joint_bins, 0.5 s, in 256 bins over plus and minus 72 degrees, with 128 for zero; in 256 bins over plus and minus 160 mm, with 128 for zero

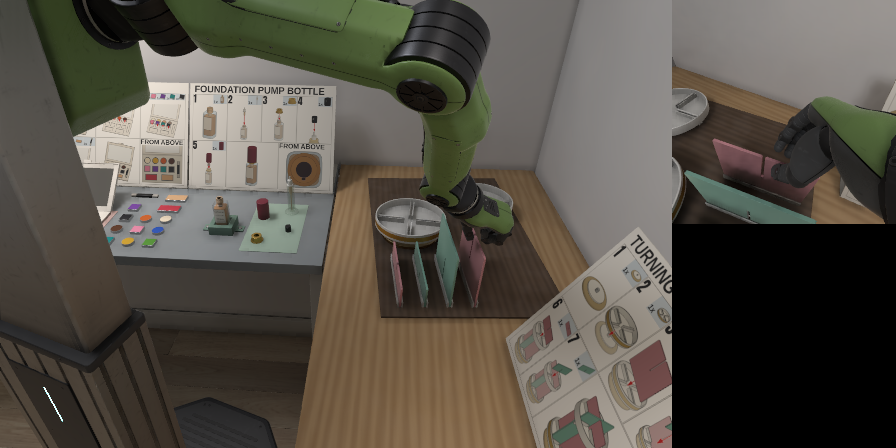R joints -52 86 96 -32 153, 369 -571 147, 38 15 -91, 37 -93 0, 16, tips 15 31 124, 24 62 125, 6 63 125, -10 40 66. Torso joints 840. Base. Camera -426 -605 670, 77 32 -55, 39 -92 0

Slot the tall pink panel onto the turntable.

128 129 128 128 129 43 128 128 128 128 128 128 128 128 128 128 128 128 112 128 128 128
